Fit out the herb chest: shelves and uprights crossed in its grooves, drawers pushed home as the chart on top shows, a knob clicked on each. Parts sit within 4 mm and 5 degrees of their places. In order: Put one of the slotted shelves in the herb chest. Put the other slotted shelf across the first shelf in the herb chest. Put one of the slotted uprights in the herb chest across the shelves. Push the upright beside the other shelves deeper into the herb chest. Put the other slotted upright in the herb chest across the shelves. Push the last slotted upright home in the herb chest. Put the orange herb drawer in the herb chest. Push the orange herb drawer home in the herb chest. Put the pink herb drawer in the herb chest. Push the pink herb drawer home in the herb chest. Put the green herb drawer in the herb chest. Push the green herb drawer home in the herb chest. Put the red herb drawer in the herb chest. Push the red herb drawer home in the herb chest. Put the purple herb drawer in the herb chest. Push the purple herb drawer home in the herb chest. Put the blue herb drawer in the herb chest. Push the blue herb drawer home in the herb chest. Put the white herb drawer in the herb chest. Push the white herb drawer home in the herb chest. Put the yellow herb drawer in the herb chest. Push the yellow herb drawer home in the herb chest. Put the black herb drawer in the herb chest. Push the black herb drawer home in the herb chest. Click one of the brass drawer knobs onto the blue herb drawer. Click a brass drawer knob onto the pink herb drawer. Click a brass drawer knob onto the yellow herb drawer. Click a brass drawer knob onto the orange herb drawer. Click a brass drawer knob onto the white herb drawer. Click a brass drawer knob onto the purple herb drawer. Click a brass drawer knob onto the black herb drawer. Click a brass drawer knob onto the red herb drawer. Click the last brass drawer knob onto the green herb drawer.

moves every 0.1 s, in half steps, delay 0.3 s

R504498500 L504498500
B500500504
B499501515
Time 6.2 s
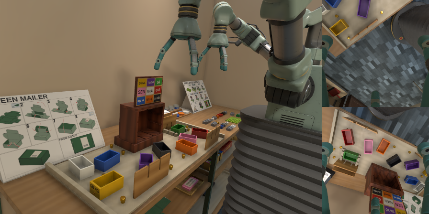C514 R567505485500600500433500426142t500418647i571541647m429541647e620461528 L520507408500600500567500575142t500582647i571459647m429459647e554455347

B498501531
L503496497 B497502546
B496503557
B495503566
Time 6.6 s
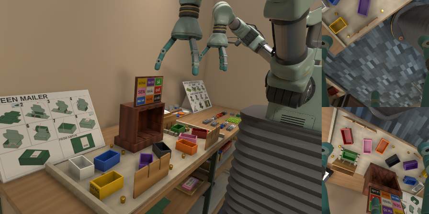C514 R565505483500600500435500424142t500418647i571541647m429541647e619461528 L521507405500600500565500576142t500582647i571459647m429459647e556455345

B495503571
B495503573
B495503571
B496503566
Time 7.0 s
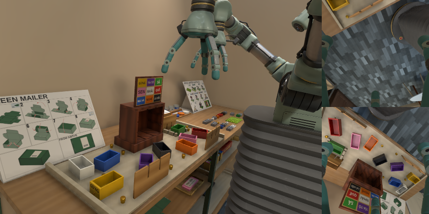C514 R558505465500600500450500414142t500418647i571541647m429541647e604461520 L528507381500600500550500586142t500582647i571459647m429459647e571455330

B497502557
B497502545
B498502531
B499501515
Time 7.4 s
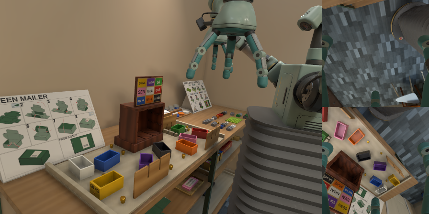C514 R554505445500600500468500405142t500418647i571541647m429541647e587461508 L541507356500600500532500595142t500582647i571459647m429459647e594455314

hold
hold
hold
hold
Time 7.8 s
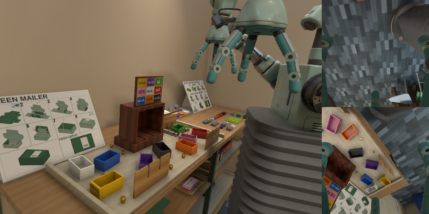C514 R553505437500600500476500403142t500418647i571541647m429541647e580461500 L547507347500600500524500597142t500582647i571459647m429459647e606455309

hold
hold
hold
hold
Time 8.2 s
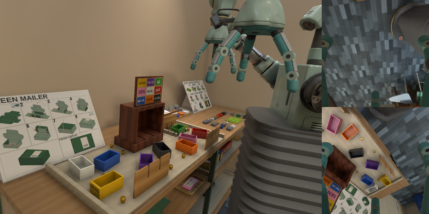C514 R553505438500600500475500403142t500418647i571541647m429541647e580461500 L547507348500600500524500597142t500582647i571459647m429459647e606455309

hold
Re490514498
Re479530496
Re469542494
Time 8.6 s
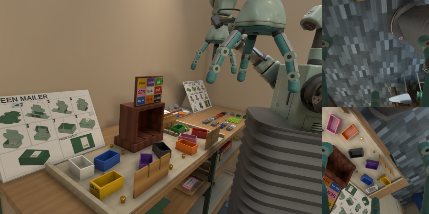C514 R553505437500600500475500403142t500418647i571541647m429541647e580461500 L547507347500600500524500597142t500582647i571459647m429459647e606455309

Re466546493
Re468546493
R506506513494498496500t500507500i494496500m506496500e470556511 L504502500507498501500t500492500i493504500m507504500
R513518538480494489500t500512500i490494500m510494500e476576553 L507514497523494503500t500488500i489506500m511506500
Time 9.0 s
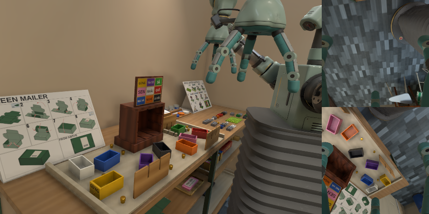C514 R553505437500600500475500403142t500418647i571541647m429541647e578465500 L547507347500600500524500597142t500582647i571459647m429459647e606455309

R521536570459488483500t500511500i490494500m510495500 L506528499546490504500t500489500i490506500m510506500
R530554601441482476500t500509499i491495499m509495499 L502540505570486504500t500492500i491505500m509505500
R536560609435482477500t500506500i491495500m509495500 L496540515576486503500t500494500i490506500m510506500
R534550590445486481500t500505500i490495500m509494500 L490530522564490502500t500495500i490506500m510506500
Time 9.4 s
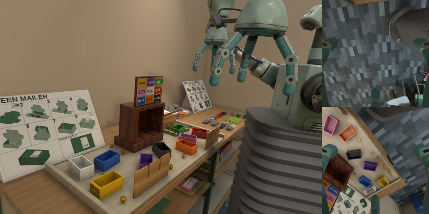C514 R554507440504600494477495403128t500428647i563536647m437536647e572474503 L548508347499600508523493597128t500572647i562464647m438464647e607457306

R530536566457490489500t500505500i490494500m510494500 L489516525547494501500t500494500i491505500m509505500
R526526548466494493500t500507500i490494500m510494500 L491508524536496501500t500493500i490506500m510506500
R526524543469496494500t500508500i490494500m510494500 L491506524534496502500t500492500i490506500m510506500
R525524541470496496500t500508500i490494500m510494500 L491506524534496502500t500492500i490506500m510506500e475586489
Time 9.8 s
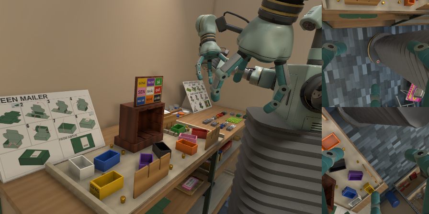C514 R559516456518590461484463408106t500436647i551530647m448530647e574501528 L546515351496588546516455588105t500564647i551471647m449471647e606485291

R530524548463496497500t500508500i490494500m510494500 L484500533540494502500t500492500i490506500m510506500
R538524555454496501500t500509500i490494500m511494500e566610558 L477492546549494502500t500491500i490506500m510506500
R548524562446500502500t500509500i489494500m511494500e584628559 L470484555557492500500t500492500i489506500m511506500
R553518564438504508500t500511500i489494500m511494500 L458470563568486500500t500489500i489506500m511506500
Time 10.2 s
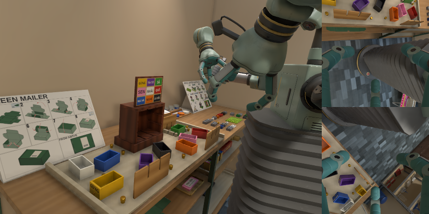C514 R563520462521581445485447417081t500445647i539523647m460523647e580516538 L544516355494577564514437577081t500554647i539477647m461477647e602501287

R554508561434508514500t500512500i489494500m511494500 L446454566575482497500t500488500i489506500m511506500
R546492554437514520500t500512500i489494500m511494500 L434442563580476492500t500488500i489506500m511506500
R536478545440520523500t500513500i495497500m505497500 L426434555580474488500t500487499i495503499m505503499
R520468539447524524500t500513500i495497500m505497500 L418430542578470482500t500487499i495503499m505503499
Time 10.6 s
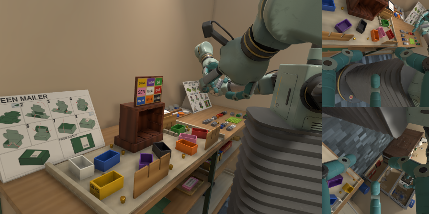C514 R571523472519559422487422438053t500458647i527516647m473516647e594536548 L537512365490550586511415551054t500542647i527484647m473484647e604504287

R510460537452528526500t500512500e567576492 L415430530573468476500t500487500
R497456537460530527500t500504498i491495497m509495497 L409436517567466469500t500497498i492505497m508505497
R488452536463534525500t500502500i499499500m501499500 L407444507563466465500t500499500i499501500m501501500
R479452540468536526500t500502500m499500500 L404460497559464460500t500496499i497502499m503502499
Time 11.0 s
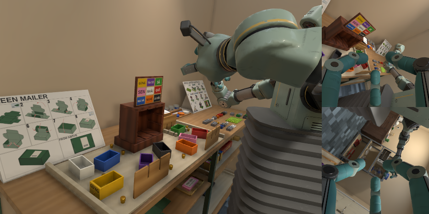C514 R576519479502530405494405470030t500474647i519511647m481511647e613555553 L524500375477508597499400508031t500526646i519489646m481489646e600509287

R470452544470540525500i503502501 L403474489556464455500t500488497i490505495m510505495
R462452552473544523500 L403492480551464448500t500498501i502499501m498499501
R456454557477548521500 L405506475547464444500
R453460561482548519500e510520489 L413522473540466442500
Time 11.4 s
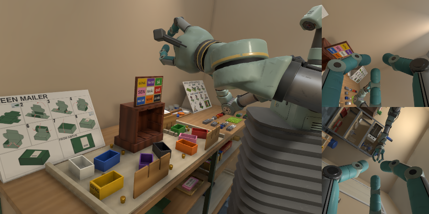C514 R572511485479508402505401491023t500479647i516509647m484509647e620565551 L507490376457481588480407470020t500521646i514492645m485492645e593515289

R452468563487546515500e507516490 L426534477534470445500
R451474566489544514500 L436544476529472447500
R452480568492544510500 L449556479524474447500
R453484570494546507500 L456564480521476444500
